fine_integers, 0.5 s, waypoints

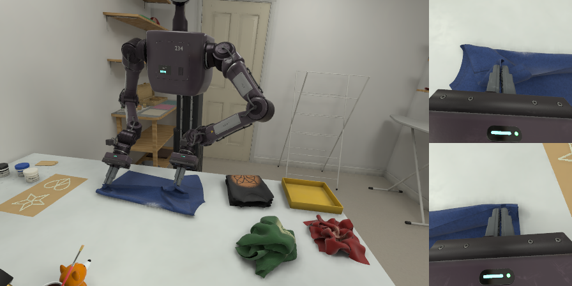R 414 -156 50, 70 0 -71, 0 -100 0, 3. L 362 134 81, 71 0 -71, 0 -100 0, 3. Base. Camera 1092 452 548, -91 -22 -34, -26 96 7
41374,-15620,4978,-29015,-58,-11953,323,36156,13378,8070,-28995,-32,-11991,330,0,0,0

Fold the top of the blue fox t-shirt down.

44363,-15683,6512,-29008,-32,-11978,0,41902,13450,12470,-28985,-43,-11993,70,-10,8,-3
